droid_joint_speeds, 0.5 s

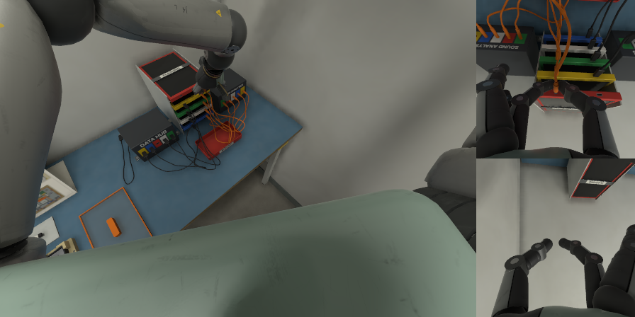R joints 128 41 -111 77 -42 25 14, 755 -172 521, 60 53 -60, -67 74 -1, 9, tips 0 -14 145, 23 103 129, 0 13 147, -23 101 131. L joints 115 -10 -129 74 -67 4 111, 677 10 214, 49 26 -83, -47 88 0, 3, tips 0 12 144, 23 -78 145, 0 -8 146, -23 -85 143. Torso joints 791. Base. Camera 120 -14 659, 47 -9 -88, -19 -98 0

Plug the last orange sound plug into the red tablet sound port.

[0.00, -0.01, 0.00, -0.01, 0.00, 0.00, 0.00, 0.93, 0.000, 0.000, 0.000, 0.000, 0.000, 0.000, 0.000, 0.000, 0.000, 0.000, 0.000, 0.000, -0.04, 0.03, 0.04, -0.05, -0.04, -0.04, -0.07, 1.00, 0.000, 0.000, 0.000, 0.000, 0.000, 0.000, 0.000, 0.000, 0.000, 0.000, 0.000, 0.000, -0.001, 0.000, 0.000, 0.000]
